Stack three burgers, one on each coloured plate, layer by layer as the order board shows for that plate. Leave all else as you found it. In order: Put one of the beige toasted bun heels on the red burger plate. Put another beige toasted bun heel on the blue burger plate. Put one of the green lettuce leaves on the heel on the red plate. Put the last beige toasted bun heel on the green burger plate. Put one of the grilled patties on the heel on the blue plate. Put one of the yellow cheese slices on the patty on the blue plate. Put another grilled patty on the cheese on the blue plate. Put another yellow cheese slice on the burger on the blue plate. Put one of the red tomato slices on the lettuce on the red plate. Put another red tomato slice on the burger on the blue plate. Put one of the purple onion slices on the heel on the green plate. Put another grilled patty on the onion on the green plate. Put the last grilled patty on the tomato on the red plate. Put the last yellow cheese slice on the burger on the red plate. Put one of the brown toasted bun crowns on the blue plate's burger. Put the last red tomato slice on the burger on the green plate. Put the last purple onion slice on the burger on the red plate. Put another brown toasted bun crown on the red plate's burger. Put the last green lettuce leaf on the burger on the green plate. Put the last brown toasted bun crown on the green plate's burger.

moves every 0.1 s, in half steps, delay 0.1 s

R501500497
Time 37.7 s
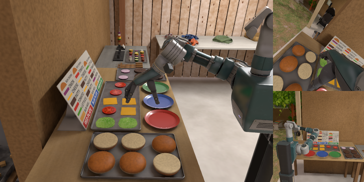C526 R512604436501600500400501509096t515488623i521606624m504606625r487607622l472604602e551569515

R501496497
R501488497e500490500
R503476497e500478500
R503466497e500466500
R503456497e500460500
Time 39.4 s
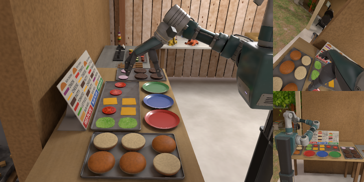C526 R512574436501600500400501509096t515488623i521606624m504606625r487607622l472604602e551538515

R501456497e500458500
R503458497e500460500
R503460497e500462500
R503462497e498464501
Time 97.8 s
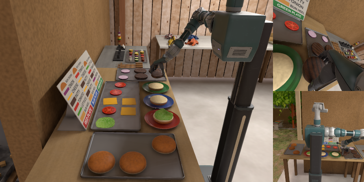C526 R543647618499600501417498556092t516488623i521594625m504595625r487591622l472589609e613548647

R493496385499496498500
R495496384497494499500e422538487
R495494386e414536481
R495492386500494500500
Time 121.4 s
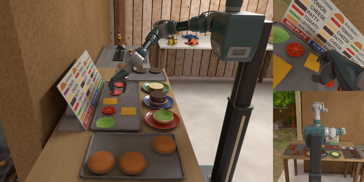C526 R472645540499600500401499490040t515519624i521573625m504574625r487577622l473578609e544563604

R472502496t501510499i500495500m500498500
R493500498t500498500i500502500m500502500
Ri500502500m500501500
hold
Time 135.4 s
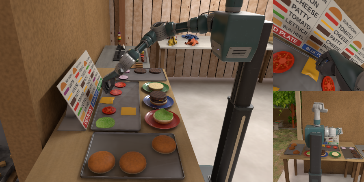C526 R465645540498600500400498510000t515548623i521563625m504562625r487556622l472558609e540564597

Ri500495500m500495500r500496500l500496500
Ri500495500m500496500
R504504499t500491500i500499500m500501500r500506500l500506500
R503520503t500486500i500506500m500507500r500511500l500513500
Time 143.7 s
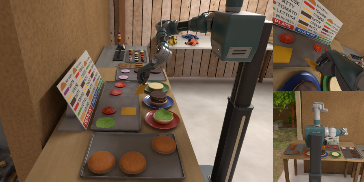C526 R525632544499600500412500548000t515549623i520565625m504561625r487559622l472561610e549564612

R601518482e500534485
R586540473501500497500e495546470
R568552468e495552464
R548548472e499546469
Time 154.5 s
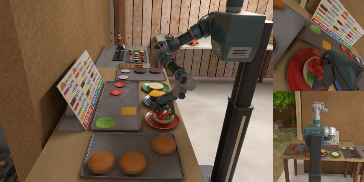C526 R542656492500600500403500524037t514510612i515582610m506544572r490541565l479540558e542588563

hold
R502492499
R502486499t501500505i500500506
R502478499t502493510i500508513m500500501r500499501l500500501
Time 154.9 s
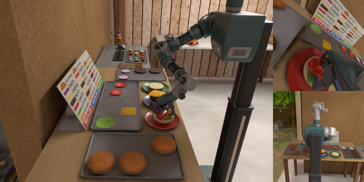C526 R542655492500600500403500524038t514510613i515582610m506544572r490541565l479540558e542588563

R502470499t499488510i500510513m500500502
R502464499t500490507i501510508r500500501e489480499
R501464497t501494503i500506503
R501468497
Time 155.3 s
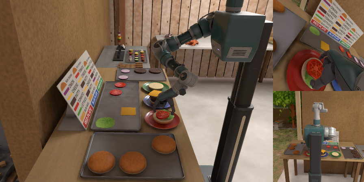C526 R542648492500600500403500524057t515497624i515596625m506544574r490540566l478539559e540585563

R502474499t500499500
R502484499
hold
hold
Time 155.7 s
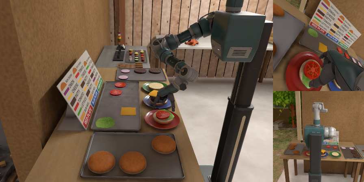C526 R542644492500600500403500524059t515496625i515597626m506544574r490540566l478540559e540583563

hold
R485496517i501501500
R465492541
R445488564i500501500e490464574
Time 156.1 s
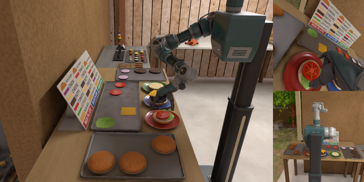C526 R537643497500600500403500524060t515496625i515598626m506544574r490540566l478540559e539582568

R436486575e494456586
R429484581e502456592
R427484582e510458591
R427488582e515460588
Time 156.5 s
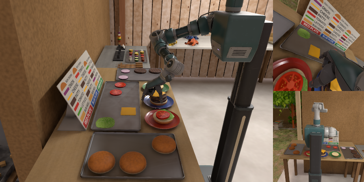C526 R523640512500600500403500524060t515496625i515598626m506544574r490540566l478540559e539573586

R427494582e519462580
R427500582
R427504582
R429508581
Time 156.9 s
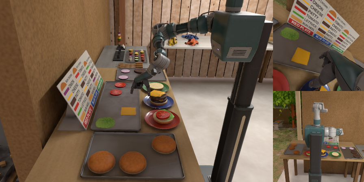C526 R507640529501600500403501524060t515496625i515598626m506544574r490540566l478540559e543566602

R427510582e524478549
R427510582
R427510582
R430510583
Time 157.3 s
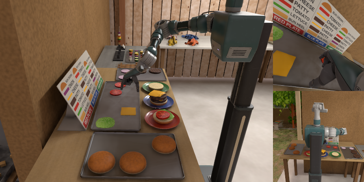C526 R490643549501600500403501524060t515496625i515598626m506544574r490540566l478540559e548563611

R428510584500500500500
R429510579e509488514
R433508574
R445506559
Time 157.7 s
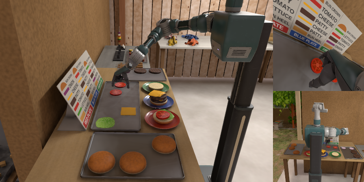C526 R476645563501600499403501524060t515496625i515598626m506544574r490540566l478540559e550561615

R464506545
R482502523
hold
R501498497
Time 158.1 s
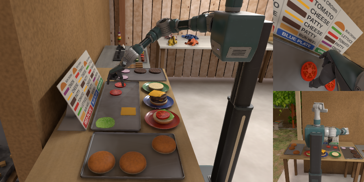C526 R471646570501600499403501524060t515496625i515598626m506544574r490540566l478540559e551561615

hold
R502502499
R501518497
R501536497
R501550497
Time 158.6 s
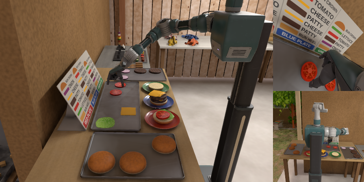C526 R471649570501600500403501524060t515496625i515598626m506544574r490540566l478540559e550563614

R501554497e491524480
R501544497e492520482
R501530497
R503514497
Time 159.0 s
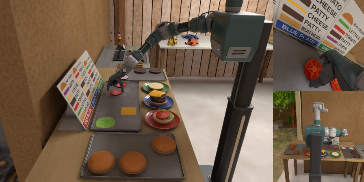C526 R470659570501600500403501524060t515496625i515598626m506544574r490540566l478540559e549568610

hold
hold
hold
R506502494t500505500i500495500
R512502490t500508499i500490497
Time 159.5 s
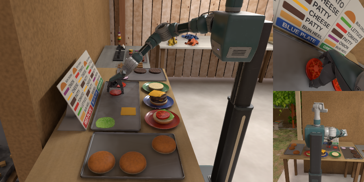C526 R471660569501600500403501524059t515496625i515598626m506544574r490540566l478540559e549568610

R512502490t500511493i500489494
R506504494t501512488i501488488
R501506497t501509492i500493493
R501504497t500504500i500493498
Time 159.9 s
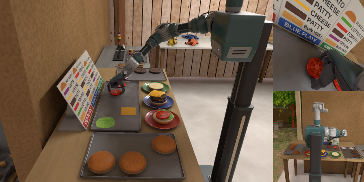C526 R472660568501600500403501524043t515507616i515588616m506544574r490540566l478540559e549569610

R503506497t500508499i501488496m500500498r500500499l501500499
R503508497t500513497i502484495m500500497r500500497l501500497
R502512499t501514496i502485495m500500497
R502514499i501490497m500500497r500500497l500500497
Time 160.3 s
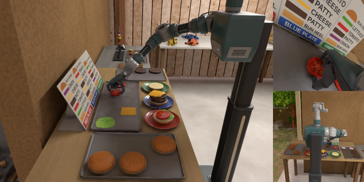C526 R472661568501600499403501524035t515512615i515581612m506544572r490540564l479540557e549570610

R502512499502500499500m500500497r500500497
R502512499t501507499m500500497l500500498
Rt501508499m500500497r500500497l501501498
R504506501t501508499i501494498m500500497l501501498
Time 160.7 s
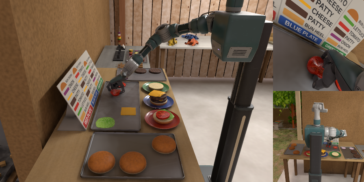C526 R471662568501600500403501524034t515512613i515578611m506544568r490540561l479540555e549570609

R503496501t501507499i501496498m500500497r500501497l500501498
R501484502t500505499m500500497l500500498
R499466503t500504499i500498499l500501499
R499452503t500503499i500499499r499501500
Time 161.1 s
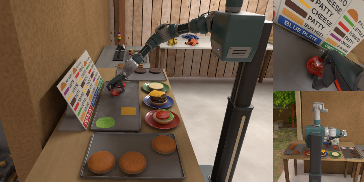C526 R471661569501600500403501524033t515513612i516578610m506544565r490541557l479541552e549568610

R497452503t500502499m500500502r499501502l500500502e499474511
R499462503t500501499i500499499m500500503r500500503l500499503e498478507
R500478500i500499500m500499504r500499503e499486504
R502490499m500499504r500499503l501499503
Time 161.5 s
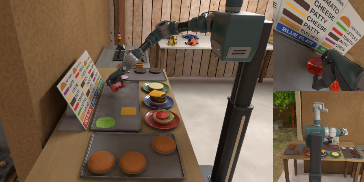C526 R470652570501600500403501524034t515512611i516579609m506544567r490541560l478541554e550564613

Rt500502500m500500503
Ri500499499m500500503r500500502
Rt500501500r500500502l500499501
Rl500499501
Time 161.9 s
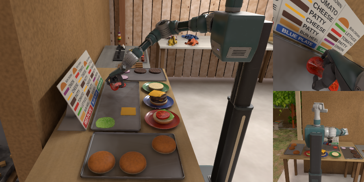C526 R470652570501600500403501524035t515512611i515580609m506543571r490541563l479540557e550564613

Rm500500501l500500501
R517496493500502500500r500500501
R538492482500504500500m500500501
R566488471500504500500
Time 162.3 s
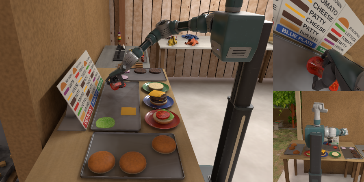C526 R472651569501600500403501525035t515511611i515581609m506543572r490540564l478539558e551564614

R587486462501506502500l500500501e520498523
R598484458501506502500e517496520
R603484453500506500500
R603482453500508500500
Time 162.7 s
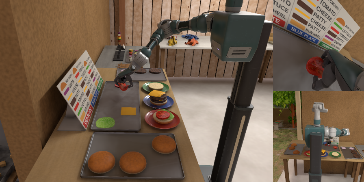C526 R490648562500600500404500528035t515511611i515581609m506543572r490540565l478539559e554563619

R603482453500508500500
R603484455499508498500e502508499
R603484455499506498500
R603484455502506499500
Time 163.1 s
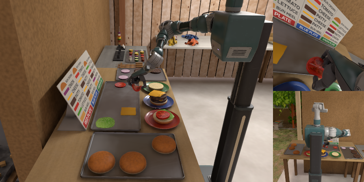C526 R512645553500600500406500534035t515511611i515581609m506543572r490540565l478539559e555566619

R605484454502506499500e491526480
R599490454500506500500e487530473
R594502458e487536466
R571516467499502498500
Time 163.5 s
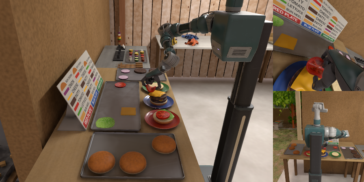C526 R535642543499600500407500538035t515511611i515581609m506543572r490540565l478539559e553573613

R542526480
R517526493
R506514498
hold
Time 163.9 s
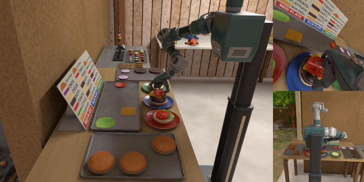C526 R540647541500600500408500538035t515511611i515581609m506543572r490540565l478539559e553577610

hold
R501494497i500498500
R501486497t501498506i500502507m500500501r500500501
R502476499t502491511i499510514l501500501
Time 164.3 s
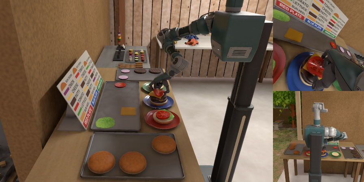C526 R540645541500600500408501538037t515510613i515582611m506543573r490540565l478539559e553577611

R502470499t499487511i500514514m500500501r500500501
R501464497t501490507i501508508m500500501e492478502
R501464497t500495502i501505502
R503466497t501498501
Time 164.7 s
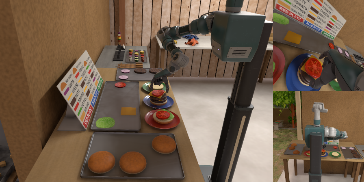C526 R540638541500600500408500538057t516497624i515596625m506543574r490540566l479539560e552573611

R504474499t499499500
R503486497
R501494497
hold
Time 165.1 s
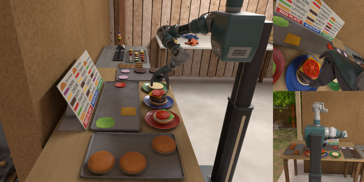C526 R540635541500600500408500538058t515496624i515597625m506543574r490540566l479539560e552572611

hold
R488500521501504502500i500499500
R474502544500506500500
R459502570500506500500t500501500
R451504583500506500500e553456569
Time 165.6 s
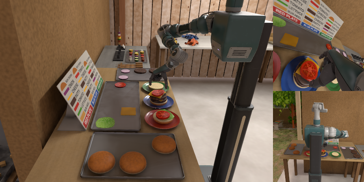C526 R536635547500600500409501541058t515497624i515596625m506543574r490540566l479539560e557569619

R446504588500508500500e555456562
R444504589500508500500e557462555
R445504591500508500500e557468547
R445506591500508500500e553472542
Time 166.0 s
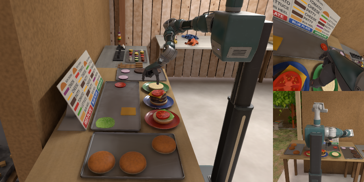C526 R523637568501600500411501546057t515497624i515596625m506543574r490540566l479539560e568560631

R445508591501510502500e544476532
R445512591501510502500
R445512591502510499500
R445510591500510500500
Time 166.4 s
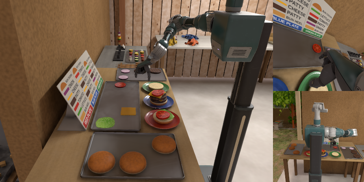C526 R512639585501600499414501552057t515497624i515596625m506543574r490540566l479539560e576557637

R445510591500510500500
R447510590500508500500
R447510590501508502500
R446510588501510502500e493494498
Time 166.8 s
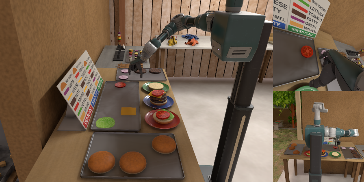C526 R500641604501600499418502557057t515497624i515596625m506543574r490540566l479539560e578556638

R447512590500510500500
R444508589500508500500
R448510588503508501500
R451510583503508501500
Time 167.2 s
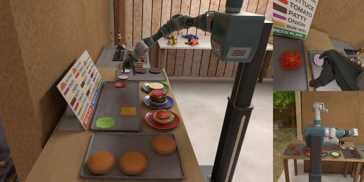C526 R488644624502600499422502562057t515497624i515596625m506543574r490540566l479539560e575556636

R460508565501506502500
R471504547500506500500
R486500523
hold
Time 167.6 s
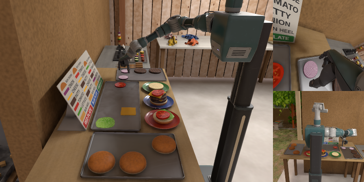C526 R479646637502600499425502566057t515497624i515596625m506543574r490540566l479539560e571558634

hold
hold
hold
hold
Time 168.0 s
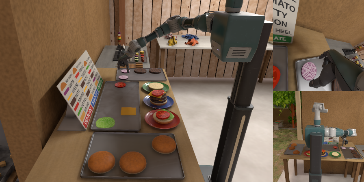C526 R479646637502600499425502566057t515497624i515596625m506543574r490540566l479539560e571558634

R503518495
R504538492e483514486
R504552492
R502552493
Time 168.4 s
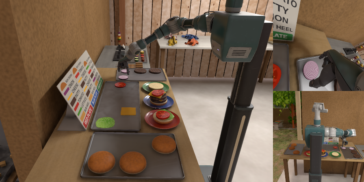C526 R479653636502600499425502566057t515497624i515596625m506543574r490540566l479539560e568560632

R505546494
R503530497
R504512499
R503502497
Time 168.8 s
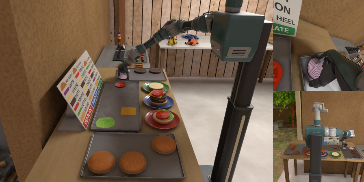C526 R479659636501600499425501566057t515497624i515597625m506543574r490540566l479539560e567564629

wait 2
Rt500506500i500493500
Rt500508497i500487491
R503502497t500511490i500486488
R503502497t500510488i500494492
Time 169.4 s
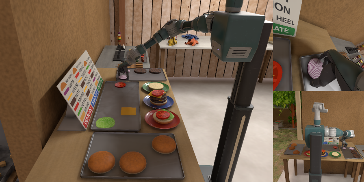C526 R480660636501600499425502566045t516504621i515585617m506543574r490540566l479539560e567565629

Rt499505495i500495494
Rt499505499i500493498
Rt500509498i501489496m500500497r500500498l500500498
Rt501512497i502488497r500500497
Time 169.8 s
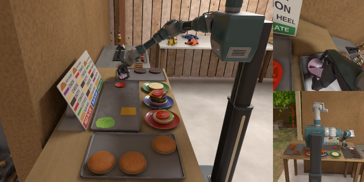C526 R479660636502600499425502566037t515510615i515582612m506543573r490540565l479539559e567565629

Rm500500497r500500497l501500497
R503502497m500500497r500500497
R503506497t500506499m500500497r500500497l501500498
R501510497t500505499i500496499m500500497r500500497l500500498
